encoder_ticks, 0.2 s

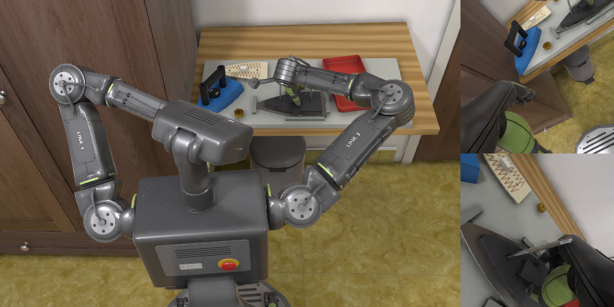R joints 130 51 -124 113 72 -75 62, 502 -285 59, -3 -27 -96, 100 -9 0, 11, tips 15 29 124, 15 66 125, 6 44 65, -10 41 58, -21 41 53. L joints 131 13 -77 130 108 -95 119, 230 -7 132, -12 0 -99, -99 0 12, 96, tips 15 12 123, 21 -106 124, 4 -106 125, -13 -107 122, -28 -104 102. Torso joints 248. Base. Camera -554 -101 1074, 64 3 -77, -4 -100 -7
3530,2624,634,3332,2862,1197,2753,11,15,29,124,15,66,125,6,44,65,-10,41,58,-21,41,53,3537,2196,1176,3531,3280,967,3407,96,15,12,123,21,-106,124,4,-106,125,-13,-107,122,-28,-104,102,248,0,0,2048

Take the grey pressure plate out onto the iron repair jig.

3550,2622,651,3320,2891,1177,2728,0,20,66,107,23,28,106,6,45,63,-10,42,57,-21,41,51,3538,2197,1177,3533,3281,967,3408,96,15,12,123,21,-106,124,4,-106,125,-13,-107,122,-28,-104,102,248,0,0,2048
